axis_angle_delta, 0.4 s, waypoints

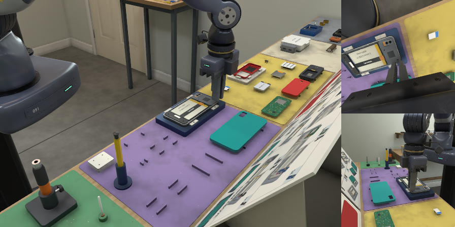R 560 239 46, 2 -1 -100, 35 94 0, 8. Base. Camera 713 -456 449, -33 77 -55, 92 38 -1

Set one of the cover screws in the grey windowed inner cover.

position: -0.5 0.2 -0.7; rotation: -0.02 0.01 -1.00 8.5; gripper: 0.9
base: 0.0 0.0 0.0
